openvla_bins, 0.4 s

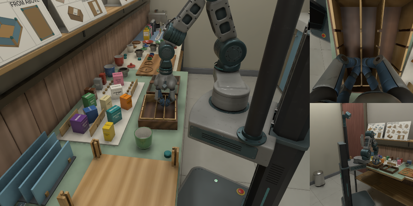R 50 -3 1036, 1 85 52, -64 -40 66, 6, tips 0 -13 156, 12 0 156, 0 12 156, -13 0 157. Base. Camera 600, -2 -84 -54

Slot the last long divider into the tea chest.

127 130 129 128 128 128 13 128 119 132 142 129 135 129 142 135 113 129 136 128 128 128
